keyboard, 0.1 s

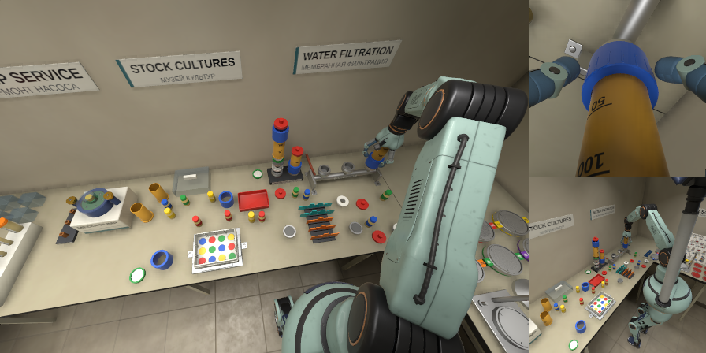R 476 628 551, 0 100 1, -12 -1 99, 65, tips 0 -41 147, 35 20 147, -35 20 147. Base. Head -9 54. Camera 770, 0 81 58, 100 0 0

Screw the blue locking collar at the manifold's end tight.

> q13
